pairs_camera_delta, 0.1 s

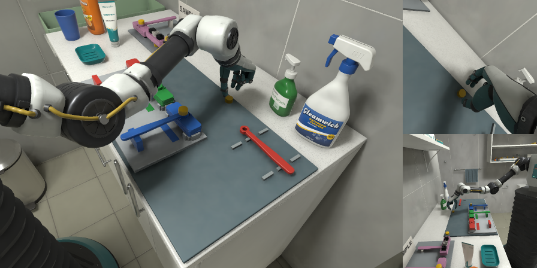R 86 -133 735, -4 70 71, 66 -52 55, 35, tips 15 22 125, 24 72 126, 7 72 126, -10 40 66, -21 40 59. Base. Camera 485, 4 -70 -71

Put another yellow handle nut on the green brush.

position x=-1 y=+14 z=+14 rotation rx=+0.1 ry=+0.0 rz=+0.0 grip=-1 thumb thumb_x=+0 thumb_y=+0 thumb_z=+0 ring ring_x=+0 ring_y=+0 ring_z=+0 little little_x=+0 little_y=+0 little_z=-1 | base forward=+0 left=+0 turn_left=+0.0
